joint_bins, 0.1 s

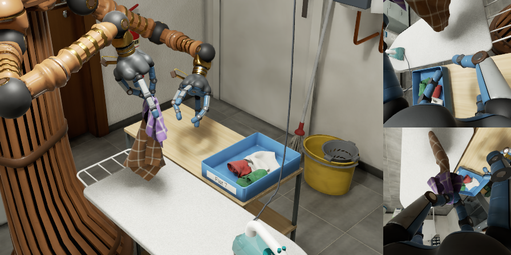R joints 56 91 -75 135 91 -88 38, 538 -149 1283, 20 18 -96, 73 63 27, 0, tips 0 6 171, 115 0 177, 11 16 183, -116 0 177. L joints 69 57 -94 113 94 -69 38, 579 116 1068, -2 -73 -68, -100 1 1, 39, tips 0 30 179, 139 0 161, 0 -29 178, -140 0 160. Torso joints 483. Base. Camera 1269 -1575 2124, -32 80 -52, 93 36 -2

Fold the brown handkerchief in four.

128 130 135 126 133 126 128 0 128 128 128 128 128 128 128 128 128 128 128 128 124 124 131 120 136 125 115 52 128 128 128 128 128 128 128 128 128 128 128 128 128 128 128 128
